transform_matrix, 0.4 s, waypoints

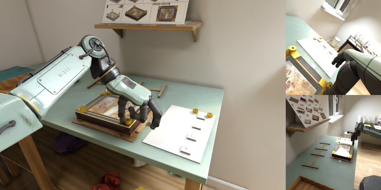R 510 108 72, 1 -1 -100, 59 -81 1, 87, tips 18 1 149, 31 108 150, 8 108 150, -13 49 80. Base. Camera 242 -281 411, 53 71 -46, 79 -61 -3
matrix: 0.810 0.586 0.009 0.510 0.586 -0.810 -0.010 0.108 0.001 0.013 -1.000 0.072; gripper: 0.087; thumb: 0.018 0.001 0.149; index: 0.031 0.108 0.150; middle: 0.008 0.108 0.150; ring: -0.013 0.049 0.080
base: 0.000 0.000 0.000

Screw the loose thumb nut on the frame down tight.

matrix: 0.811 0.585 0.011 0.528 0.585 -0.811 -0.011 0.097 0.002 0.015 -1.000 0.073; gripper: 0.075; thumb: 0.020 0.007 0.149; ring: -0.013 0.049 0.079
